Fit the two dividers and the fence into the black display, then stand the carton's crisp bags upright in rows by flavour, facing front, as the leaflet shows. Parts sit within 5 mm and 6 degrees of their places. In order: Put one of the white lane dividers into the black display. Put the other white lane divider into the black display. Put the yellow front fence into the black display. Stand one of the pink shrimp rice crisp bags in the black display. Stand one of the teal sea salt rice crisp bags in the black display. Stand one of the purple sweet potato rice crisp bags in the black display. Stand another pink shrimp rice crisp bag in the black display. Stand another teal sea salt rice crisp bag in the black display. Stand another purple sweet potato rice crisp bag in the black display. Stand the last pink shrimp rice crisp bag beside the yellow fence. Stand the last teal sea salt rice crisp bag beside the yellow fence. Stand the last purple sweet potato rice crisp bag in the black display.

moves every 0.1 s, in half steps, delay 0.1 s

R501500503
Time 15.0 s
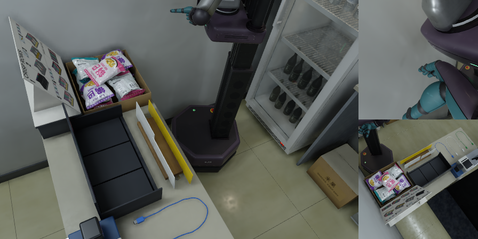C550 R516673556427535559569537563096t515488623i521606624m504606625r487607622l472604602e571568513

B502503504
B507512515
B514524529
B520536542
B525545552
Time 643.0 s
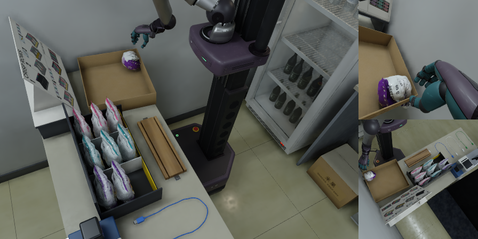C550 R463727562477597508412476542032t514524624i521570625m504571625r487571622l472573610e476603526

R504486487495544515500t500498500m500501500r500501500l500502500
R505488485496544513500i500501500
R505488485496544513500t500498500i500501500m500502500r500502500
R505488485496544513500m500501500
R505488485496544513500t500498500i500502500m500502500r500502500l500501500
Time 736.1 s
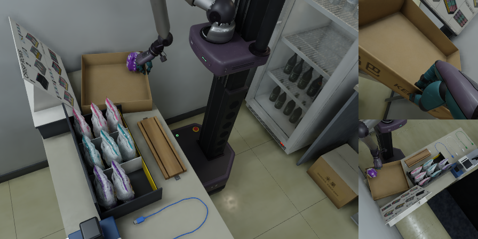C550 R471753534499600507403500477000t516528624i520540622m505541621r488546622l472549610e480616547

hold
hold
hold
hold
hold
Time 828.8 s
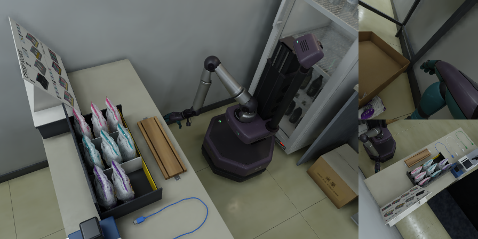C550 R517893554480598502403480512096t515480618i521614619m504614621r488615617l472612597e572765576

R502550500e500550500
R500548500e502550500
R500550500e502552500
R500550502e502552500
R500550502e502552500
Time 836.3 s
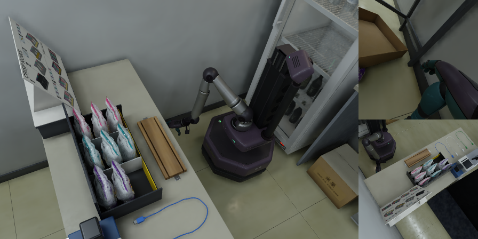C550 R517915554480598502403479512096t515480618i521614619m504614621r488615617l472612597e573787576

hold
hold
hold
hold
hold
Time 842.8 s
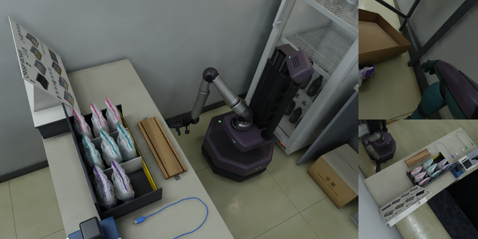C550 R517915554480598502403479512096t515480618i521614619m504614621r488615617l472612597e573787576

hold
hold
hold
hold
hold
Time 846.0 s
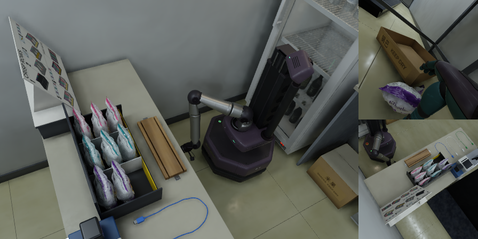C550 R517936508466594494407466484096t515483620i521612621m504612622r488613619l472610599e552818556

hold
hold
R483480485502514496500t501504503i500495503m500495503r500495502l500496503
R466462468505526492500t500509504i500494503r500494503l500492505
R451446453507536487500t500505502i500493503m500494502r500494502
R446442448509540485500t500510502i500488502m500489500r500490501l501492505e511446427
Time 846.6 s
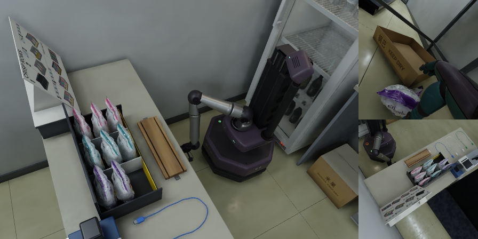C550 R514934506468595497406468490096t515486622i521609623m504609625r488609620l472606601e552815552

R444442446509542483500t500508501i500495501m500494500r500490500
R440446444509542483500t500506501i500491500m500487500r500490500l500495503
R434464442507542483500i500496500m500494501l500495502
R424482445507540485500t500506500i500491499m500489500r500494500l500496502
R420506447507536485500i500496500m500495500r500494500l500498501e488560441
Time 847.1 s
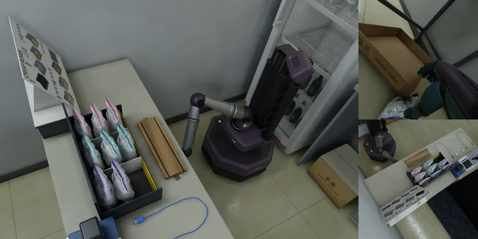C550 R501923495481597511404479518083t515496624i521594626m504595625r488596621l472596607e554806537

R419522454507532487500t500511500i500496500m500495500r500494500l500493502
R419534458505528490500t500506500i500495500m500495500r500494500l500496502
R419538460505526492500t500506500i500496500m500495500r500495500l500492501
R423544463503524492500t500505500i500496500m500495500r500495500
R432548469504522494500t500505500i500495500m500495500r500495500l500495500
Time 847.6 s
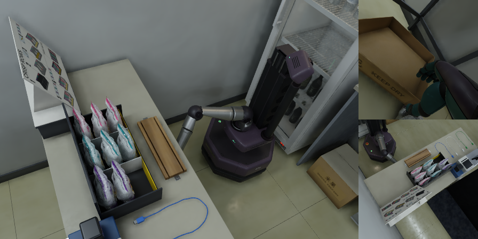C550 R484927485494598519409487539065t515506624i521586625m504586625r488587621l472588609e551823524

R455552483502514496500t500501500i501500500m500499500
R478554496502508498500t500509500i500495500m500498500r500497500
R492556505t500503500i500497500m500498500
R500558506t501512499i500493499m500496499r500498500l500499500
R502560506t500499500i500499500m500499500
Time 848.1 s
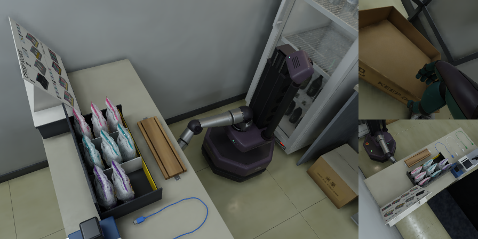C550 R475937482500598521413490548054t515513624i521582625m504583625r488582621l472583609e553843513

R504558506t500499500i500499500l500499500
R502554506m500500501
R502546506m500499500
R502530504
R502516502
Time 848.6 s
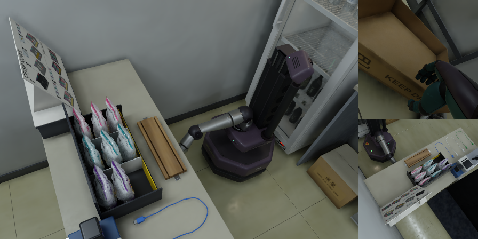C550 R476951483500598522413489549050t515515624i521579625m504580625r488580621l472582609e555854511

hold
Rt500505500i500495500m500495500r500495500l500495500
hold
Ri500495500m500495500l500495500
Rt500504500i500495500m500495500r500495500l500495500
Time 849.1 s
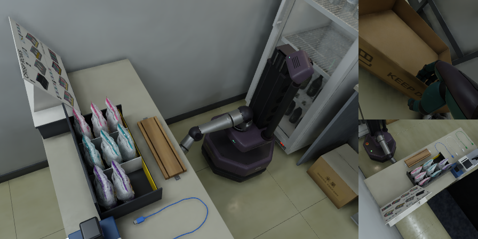C550 R476953483500598522413489549043t515518624i521576625m504576625r488577621l472578609e556856511

Ri500495500m500495500l500495500
Rt500503500i500495500m500495500r500495500l500495500
Rt500504500i500495500m500495500r500495500l500495500
Ri500495500m500495500l500495500
Rt500504500i500495500m500495500r500496500l500495500
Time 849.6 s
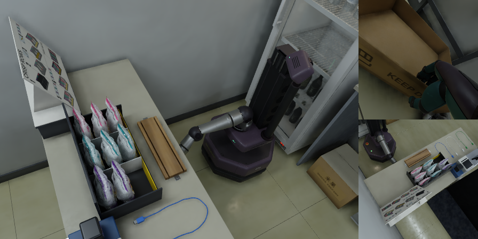C550 R476953483500598522413489549031t515522624i521568625m504569625r488570621l472571609e556856511

Rt500504500i500495500m500495500r500496500l500495500
Rt500504500i500495500m500495500r500496500l500495500
Rt499504500i500495500m500495500r500496500l500495500
Rt499504500i500495500m500495500r500496500l501495500
Rt500505500i500495500m500495500r500496500l501495500
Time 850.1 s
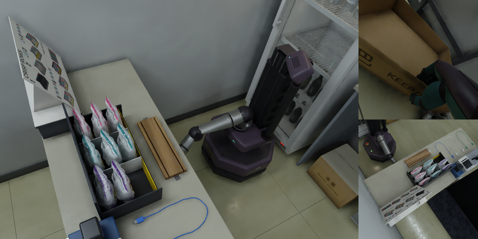C550 R476953483500598522413489549018t515528624i521561625m504561625r488564621l472564609e556856511

Rt500505500i500495500m500495500r500496500l500495500
Rt500505500i500495500m500495500r500496500l500495500
Rt500505500i500494500m500495500r500496500l500495500
Rt500505500m500495500r500496500l500495500
Rt500505500r500495500l500497500
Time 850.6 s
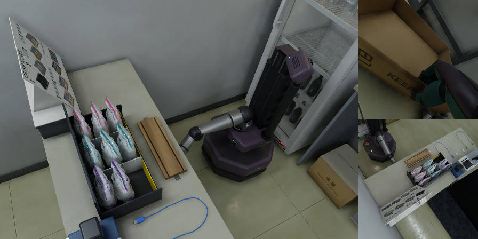C550 R476953483500598522413489549004t515535624i521554626m504554626r488558621l472556609e556856511

Rt501507498i500495498m500498499r500490500l500494500
Rt502522490i499487494m500495496l501498499
Rt504535481i498480490m501491494l501497499
Rt505539478i498480490m501491495r501494497l503496498
Ri498479489m501491495r501492496l502497499
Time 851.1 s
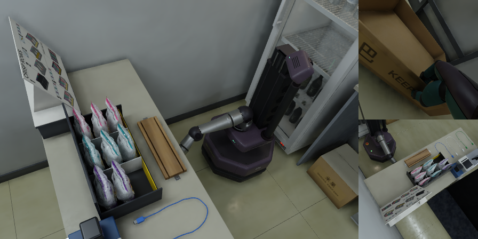C550 R476954483500598521413490548000t516537624i521551625m504551625r487551623l472553610e556856511

Rt504537480m500490495
Ri498477489
Ri498477488
hold
hold
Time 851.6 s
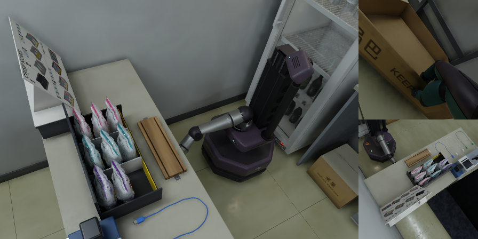C550 R476953483500598521413489548000t516539624i521552626m505551625r487549622l473551609e556855511

hold
hold
hold
hold
Rm500491495r502493496l500499500
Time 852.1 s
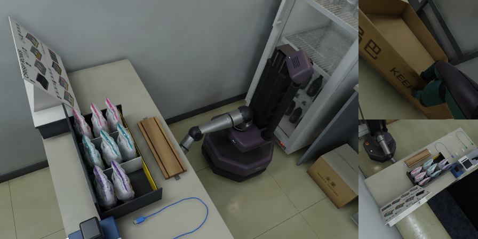C550 R476953483500598521413489548000t516539624i521551626m505551625r487549622l473551609e556855511

hold
R500496500
R504484500502500506500
R508470497507500512500
R512458497509500515500
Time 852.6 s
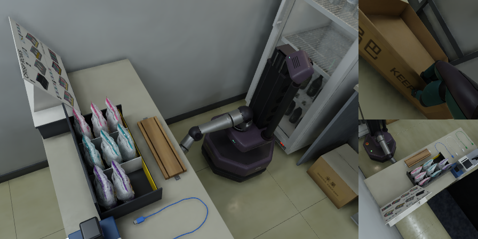C550 R476953483499598521413489548000t516538624i521551626m503550625r487549622l472551609e555855511

R514452495509500515500
R516448495509502515500t503536480m502492496
R522444494509502515500
R528444494509500515500
R530444494509500513500
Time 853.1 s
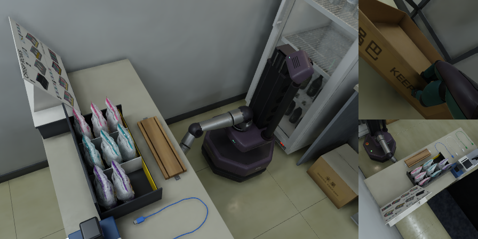C550 R479943482489596528415477548000t516538624i521552626m504550625r487549621l473551609e554845510

R532444494509500513500
R532444494509500513500
R534444494507500514500
R534444494507500514500
R532448494507500514500
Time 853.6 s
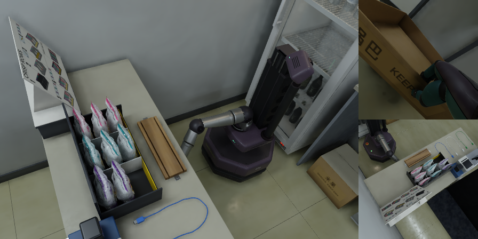C550 R485932481481592533418467546000t516538624i521552626m505550625r487548621l473551609e555833509

R528454494507500512500
R518468497t502536480m500493496l500498499
R510482499504502506500
hold
hold
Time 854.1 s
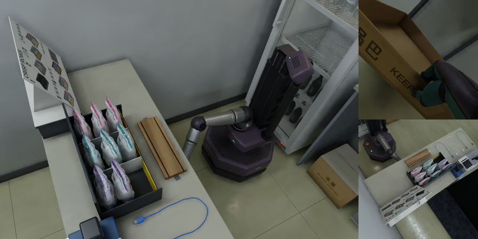C550 R490923480475590536420460544000t516538624i521552626m504550625r487548621l472550609e556825507

R500498502500500504500
hold
hold
R500496500
hold
hold
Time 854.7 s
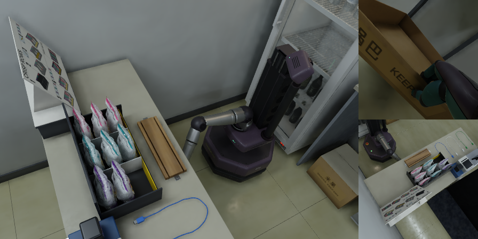C550 R490923480474589536420459544000t516538624i521552626m504550625r487548621l472550609e556826507

hold
R500496498t501536481i497476488
hold
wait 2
R530484500500504502500
R558470500500508502500
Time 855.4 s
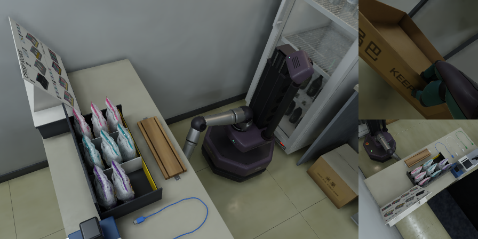C550 R490923480474589537420459544000t516538624i522552626m504550625r487548621l472550609e556826507

R584456500498512500500
R592450502498512500500
R598448503498514500500
R601446507500514500500
R601446513500514500500
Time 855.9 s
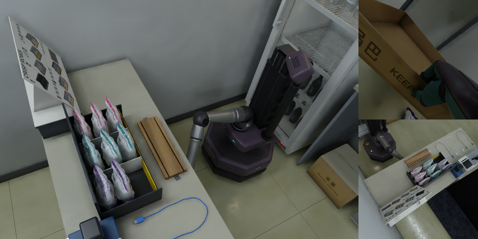C550 R508914480478590537424461552000t516538624i522552626m504550625r487548621l472550609e558815507

R602444521500514500500
R602442529498514500500
R601440535500514500500m501494497r502493496l501499500e514442527
R599438541500514500500e514442531
R597438545500514500500e518442531
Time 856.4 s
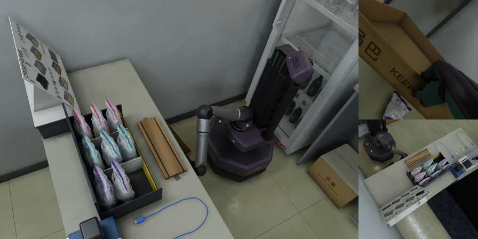C550 R530902485483591537429462559000t516538624i522552626m504550625r488548621l472550609e562802510

R600438547500514500500
R600438549500514500500t500536481r501494496l501498499
R598438549500514500500
R598438549500514500500e549426515
R598438549500514500500i497476487r500495497e557424512
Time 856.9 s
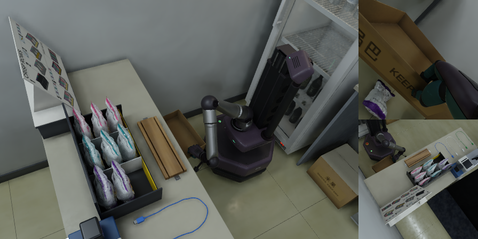C550 R552890495487592537435464567000t516538624i522552626m504550625r489549621l473550609e567789517

R596440548500514500500e555430516
R579450541502512500500e541448517
R560462532502510500500e531464516
R535478520e519478509
Re508490503
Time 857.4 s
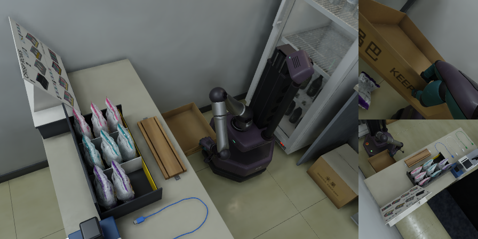C550 R569879503490592537440465572000t515538624i521552626m504550625r488549621l473550609e577776521

R506496504
hold
R500498502502500500500
R500498502
hold
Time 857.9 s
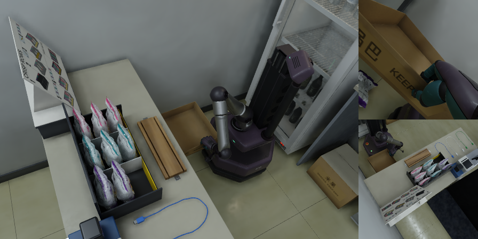C550 R570879504492592538440465572000t515538624i521552626m504550625r488549621l473550609e578775521

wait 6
R500492502e500494498
R500484502e500486498
R500476500e500478498
R500470500e500470496
R500462500e500462496
